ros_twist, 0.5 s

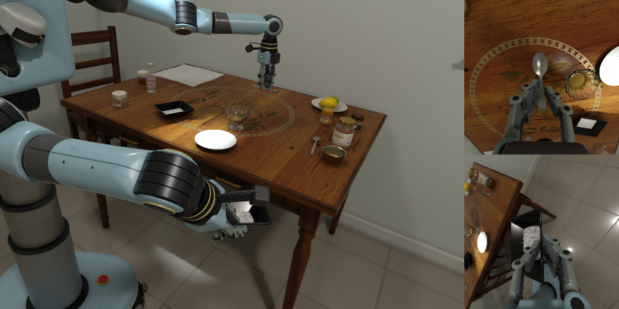R 635 59 142, 11 65 -75, 52 -68 -51, 4. L 327 790 154, 1 -1 -100, -22 -97 0, 11. Camera 843 -345 559, -42 75 -50, 85 52 7

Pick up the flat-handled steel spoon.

right_twist: {linear: {x: 0.001, y: 0.000, z: 0.088}, angular: {x: 0.00, y: 0.00, z: 0.00}}
right_gripper: {position: 0.000}
left_twist: {linear: {x: 0.000, y: -0.001, z: 0.087}, angular: {x: 0.00, y: 0.00, z: 0.00}}
left_gripper: {position: 0.009}
